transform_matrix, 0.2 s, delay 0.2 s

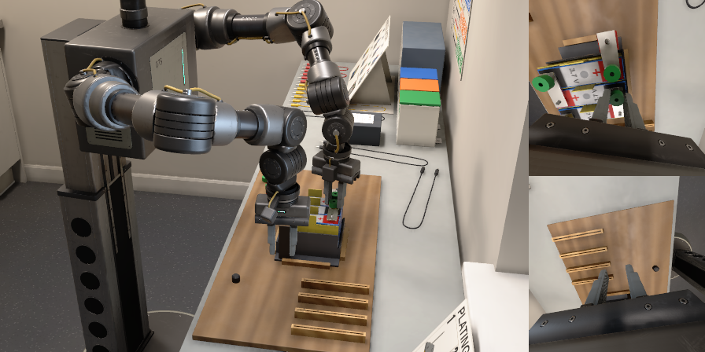R 497 -294 188, 0 0 -100, -99 -16 0, 31. L 553 4 145, 0 0 -100, 96 -28 0, 24. Base. Camera 798 -1446 1009, -25 84 -48, 96 28 -1
right matrix: 0.160 -0.987 0.002 0.497 -0.987 -0.160 -0.004 -0.294 0.004 -0.001 -1.000 0.188; gripper: 0.031
left matrix: 0.280 0.960 -0.001 0.553 0.960 -0.280 -0.004 0.004 -0.004 0.000 -1.000 0.145; gripper: 0.024
base: 0.000 0.000 0.000

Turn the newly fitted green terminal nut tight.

left matrix: 0.956 0.292 0.007 0.554 0.292 -0.956 0.000 0.002 0.007 0.002 -1.000 0.146; gripper: 0.013
